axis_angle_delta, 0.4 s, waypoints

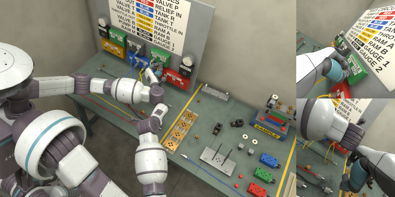R 575 -334 936, 35 1 -94, 94 3 35, 19, tips 24 31 134, 26 85 135, 9 55 92. L 828 -160 1019, 97 0 -24, -1 -100 -4, 0, tips 24 -57 150, 36 -66 154, 9 -55 149. Base. Camera -67 -651 2067, 50 32 -80, 56 -83 2

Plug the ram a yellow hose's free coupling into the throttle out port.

right position: 0.2 0.0 -0.1; rotation: 0.24 0.97 0.07 0.1; thumb: 0.0 0.0 0.0; index: 0.0 0.0 0.0; middle: 0.0 0.0 0.0
left position: 1.0 0.1 -0.3; rotation: -0.99 0.10 -0.06 5.5; thumb: 0.2 -2.8 -1.5; index: -0.6 1.7 -0.8; middle: -0.2 0.7 -0.3
base: 0.0 0.0 0.1
